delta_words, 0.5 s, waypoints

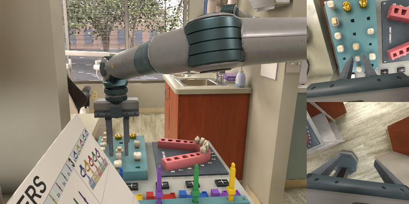R 345 146 1241, 0 100 0, 44 0 90, 128. L -107 342 743, 1 100 0, 100 -1 9, 35. Base. Camera 374, 0 24 97, 100 0 0

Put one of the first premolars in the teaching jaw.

R right 0 L left 1 down 13 away 1 cw 1 B500500500
